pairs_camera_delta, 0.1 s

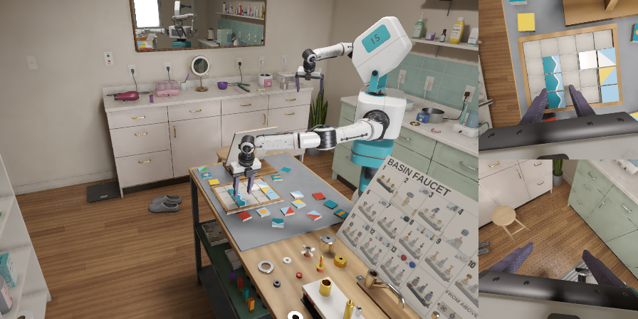R 430 -421 1994, 18 57 80, 93 18 -33, 128. L 14 148 1467, -8 81 58, 92 -17 37, 55. Base. Camera 850, 1 -89 -45

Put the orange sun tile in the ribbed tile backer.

R: position x=+0 y=+0 z=+0 | L: position x=+30 y=+7 z=-29 rotation rx=+0.1 ry=-0.7 rz=-0.9 grip=+9 | base forward=+0 left=+0 turn_left=+0.0
